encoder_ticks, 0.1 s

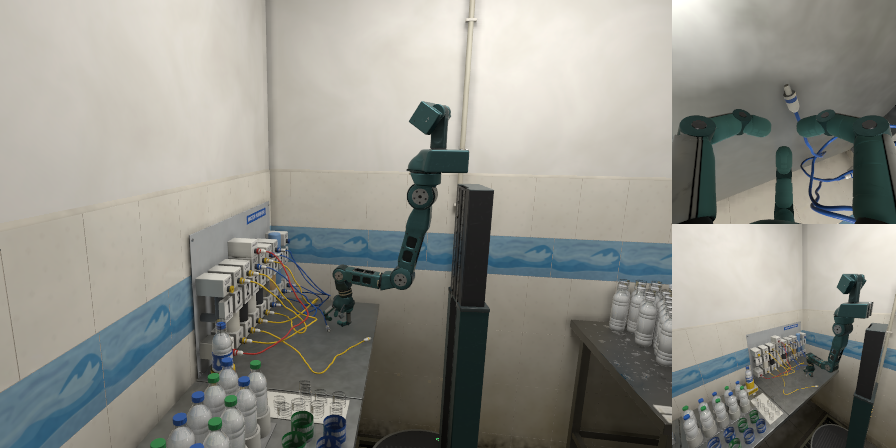R joints 17 5 89 -2 -105 15, 425 -141 51, 37 -32 -87, 76 -43 49, 31, tips 0 -24 137, 20 12 137, -21 12 137. Torso joints 828. Base. Camera 313 1631 849, 6 -98 -20, -100 -6 1
2242,2102,3059,2024,851,2219,31,0,-24,137,20,12,137,-21,12,137,828,0,0,2048

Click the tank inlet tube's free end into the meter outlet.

2248,2119,3033,2032,843,2217,31,0,-25,137,21,12,136,-21,12,137,828,0,0,2048
